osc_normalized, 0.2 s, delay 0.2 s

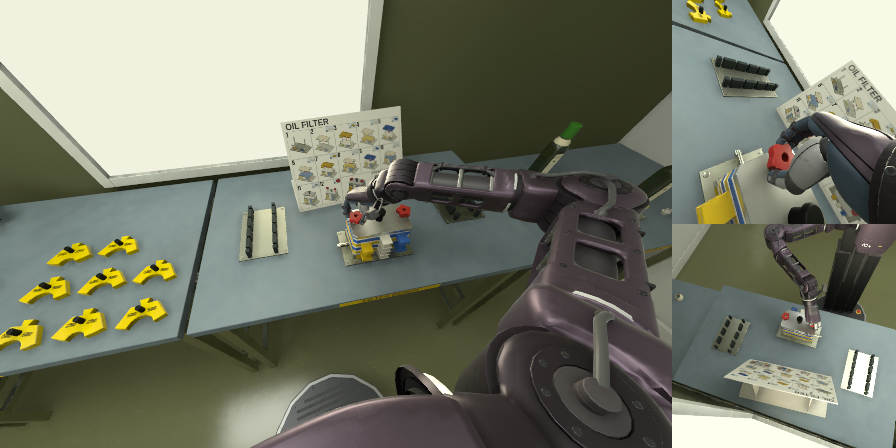R 483 -216 147, -1 0 -100, 91 42 -1, 31, tips 11 18 104, 21 61 105, 5 63 105, -8 36 47, -18 35 43. Base. Head -20 50. Camera 123 -28 602, 60 -22 -77, -34 -94 0

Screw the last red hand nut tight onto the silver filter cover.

[-0.003, -0.001, 0.000, 0.000, -0.001, -0.016, 0.59, 0.007, -0.001, 0.004, 0.000, 0.000, 0.000, 0.000, 0.000, 0.000, 0.000, 0.000, 0.000, 0.000, 0.000, 0.000, 0.000, 0.000, 0.000, 0.000, 0.000]
